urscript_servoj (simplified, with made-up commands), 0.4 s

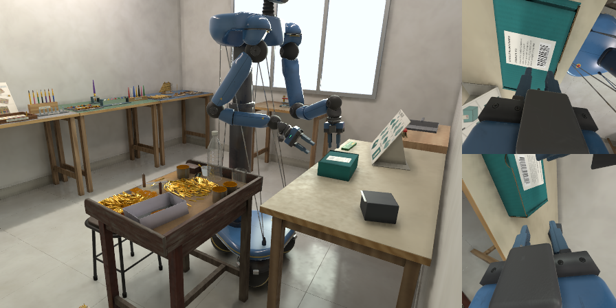R joints -22 -41 127 -35 -31 -49, 375 -168 142, 88 4 -47, 47 1 88, 42. L joints -35 16 97 -4 -109 -55, 465 -40 136, 11 1 -99, -99 -3 -11, 30. Torso joints 719. Base. Camera 845 -1704 596, -49 81 -30, 85 52 2
right: servoj([-0.3805, -0.7096, 2.2199, -0.6051, -0.5386, -0.8628])
right: rq_move(141)
left: servoj([-0.6150, 0.2846, 1.6977, -0.0694, -1.8960, -0.9517])
left: rq_move(173)
set_torso([0.719])
set_base([0.000, 0.000, 0.0000])

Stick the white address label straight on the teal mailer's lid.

right: servoj([-0.1737, -0.7444, 2.2605, -0.2770, -0.4496, -1.2547])
right: rq_move(37)
left: servoj([-0.5260, 0.1373, 1.9680, -0.1170, -1.9392, -1.0674])
left: rq_move(39)
set_base([0.000, 0.000, -0.0001])
